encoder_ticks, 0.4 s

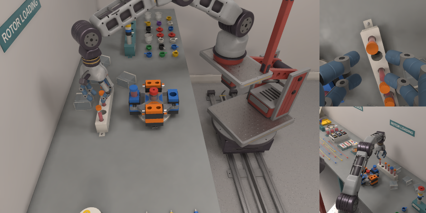R joints -8 54 54 0 71 48, 1029 100 165, 2 0 -100, 77 -64 1, 34, tips 18 -25 146, 18 25 146, -18 25 147, -18 -25 146. Torso joints 376. Base. Camera 1157 858 785, -34 -65 -68, -89 46 0
1959,2662,2660,2046,2860,2591,34,18,-25,146,18,25,146,-18,25,147,-18,-25,146,376,0,0,2048

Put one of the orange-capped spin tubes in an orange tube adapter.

1958,2678,2673,2041,2834,2595,25,18,-21,146,18,20,146,-18,20,147,-18,-20,146,376,0,0,2048
